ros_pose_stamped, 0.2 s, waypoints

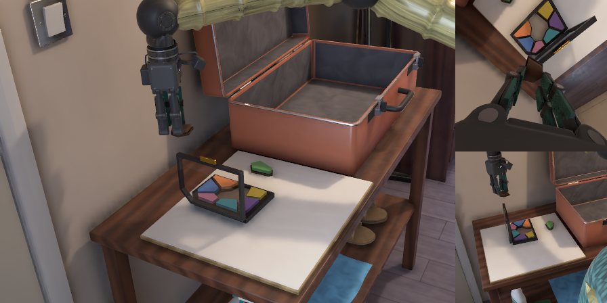R 898 -13 223, 1 0 -100, -28 96 0, 31. Camera 407 978 748, 30 -82 -48, -95 -31 -7
pose: {position: {x: 0.8975, y: -0.0126, z: 0.2234}, orientation: {x: -0.143, y: 0.990, z: -0.001, w: 0.003}}
gripper: {position: 0.0311}

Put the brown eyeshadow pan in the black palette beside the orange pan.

pose: {position: {x: 0.8736, y: -0.0377, z: 0.2028}, orientation: {x: -0.001, y: 1.000, z: -0.001, w: 0.003}}
gripper: {position: 0.0263}
